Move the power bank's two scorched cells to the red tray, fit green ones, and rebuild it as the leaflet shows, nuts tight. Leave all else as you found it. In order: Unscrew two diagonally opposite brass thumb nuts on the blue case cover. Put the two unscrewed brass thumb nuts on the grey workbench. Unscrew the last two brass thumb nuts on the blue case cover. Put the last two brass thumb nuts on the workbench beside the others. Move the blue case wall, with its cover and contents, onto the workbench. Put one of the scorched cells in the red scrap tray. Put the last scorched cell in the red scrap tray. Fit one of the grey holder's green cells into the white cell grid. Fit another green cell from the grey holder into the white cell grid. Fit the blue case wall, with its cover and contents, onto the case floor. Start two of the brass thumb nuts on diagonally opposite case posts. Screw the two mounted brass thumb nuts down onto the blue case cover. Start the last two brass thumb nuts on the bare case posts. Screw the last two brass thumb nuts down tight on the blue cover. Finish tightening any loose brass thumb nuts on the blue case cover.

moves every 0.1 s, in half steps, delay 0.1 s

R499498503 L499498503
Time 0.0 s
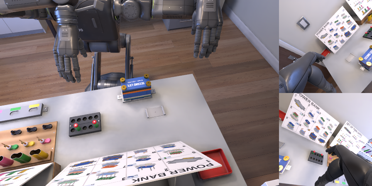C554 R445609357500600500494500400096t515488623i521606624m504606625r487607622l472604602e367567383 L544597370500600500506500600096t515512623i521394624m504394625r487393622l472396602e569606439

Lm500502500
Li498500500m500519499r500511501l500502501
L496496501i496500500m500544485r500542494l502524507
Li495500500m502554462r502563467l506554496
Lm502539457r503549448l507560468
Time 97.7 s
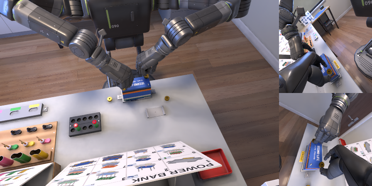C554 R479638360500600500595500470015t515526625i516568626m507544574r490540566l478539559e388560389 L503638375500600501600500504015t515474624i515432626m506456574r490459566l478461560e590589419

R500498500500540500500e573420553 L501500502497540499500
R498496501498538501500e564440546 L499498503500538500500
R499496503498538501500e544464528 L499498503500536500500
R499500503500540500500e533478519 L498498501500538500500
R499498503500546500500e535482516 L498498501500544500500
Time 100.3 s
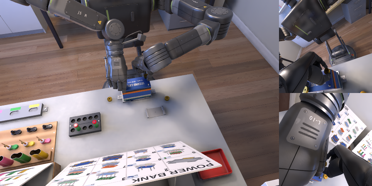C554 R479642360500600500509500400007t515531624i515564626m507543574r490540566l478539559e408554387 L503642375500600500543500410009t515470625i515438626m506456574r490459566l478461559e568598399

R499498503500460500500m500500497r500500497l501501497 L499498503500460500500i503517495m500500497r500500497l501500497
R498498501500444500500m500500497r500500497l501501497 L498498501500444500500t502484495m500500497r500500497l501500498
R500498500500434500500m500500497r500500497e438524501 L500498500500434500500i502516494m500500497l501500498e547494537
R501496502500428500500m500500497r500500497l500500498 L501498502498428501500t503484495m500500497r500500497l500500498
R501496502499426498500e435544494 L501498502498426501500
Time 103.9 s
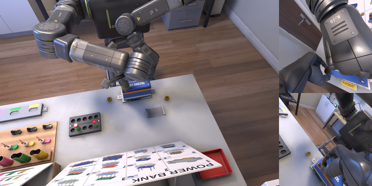C554 R479642360500600500448500585008t515531624i516563625m507545563r490543556l478542550e426589369 L503642375500600500422500562009t516470624i516437626m507455563r490457556l478458551e553563405

R501480502500528500500t500499500i500502500 L500482500500526500500t500502500i500498500
R499482503500552500500t500498500i500503500e471496499 L501482502500552500500t500503500i500498500
R498486501499578498500t500496500m500499505r500500503l500499503e448492499 L501486502500580500500i500496500m500500502r500501502l500501501
R498490501499600498500m500498507r500499504e425490502 L499490503500600500500m500501506r500501504l501502505
R498494501500610500500m500498507r500498507l501498506e411490508 L499494503500610500500t499501500r500503505l501501504
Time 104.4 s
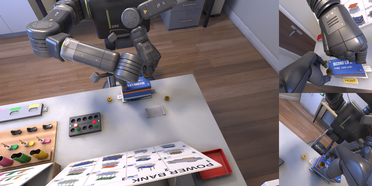C554 R479639360500600500481500598013t515528624i515567625m507545564r490543557l478541551e420587369 L503639375500600501449500586014t516473624i515434626m507455563r490458556l478459550e563563410

R499496503500614500500r500499504l500499503 L499496503498614501500m499500506r500501506l501502504
R499496503499606498500m499499503r500501503e405488521 L501496502499606503500m500500502l500501504e588542557
R499498503501596497500m499500502r500500502l500500502 L501498502501594502500m500500502r500499503l500500504
R499498503501588497500m500500502r500500502e428476529 L501496502499586503500m500500502r500500502e546534535
R498500501499582498500m500501502 L500498500499582503500r500500502l501500502
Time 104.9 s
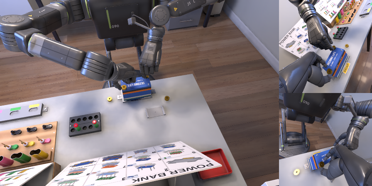C554 R479638360499600500569501572014t515526624i516567626m506542572r490542563l478540556e396584373 L503638375501600501540499591015t515474624i516432626m507456570r490460564l478461558e586573422

R498496501497580499500r500499501l501500502 L500498500498580501500m500500502e527552504
R499498503499578498500r500499501e463452536 L500500500500578500500m500500502r500500501e518568486
R499498503499580498500r500499501 L501500502500580500500m500500502
R499498503500584500500m500500501e503408551 L501498502500586500500m500500502
R501496504500586500500 L499498503500588500500
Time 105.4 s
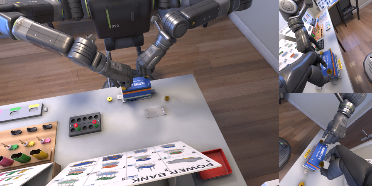C554 R479638359499600500600501507014t515526624i516568626m506543573r490540566l479539559e385572382 L503638375501600500591500542015t515474624i516432626m507457573r490460566l479461560e592586423

R501496504499568498500 L499498503501570502500
R501496502499550498500 L499498503501550502500
R498498501500540500500 L500498500500540500500
R498498501500538500500e566438547 L500500500499538498500
R499498503500538500500e549462532 L498498501500538500500e478504477
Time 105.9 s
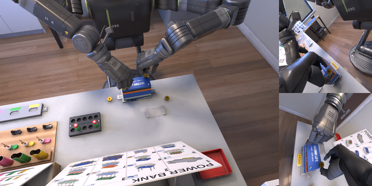C554 R479638360500600500588500452014t515526624i516568626m506543574r490540566l479540559e398547397 L503638375500600500599500485015t515474624i516432626m507457574r490460566l479461560e588595414

R499498503500538500500e534478521 L499498503500538500500
R499498503500544500500e535482516 L498498501499544498500
R501498502500552500500e526492505 L498500501499552498500
R501498502498558501500e512506487 L499498503500556500500
R500498500498560501500e507518474 L499498503500558500500
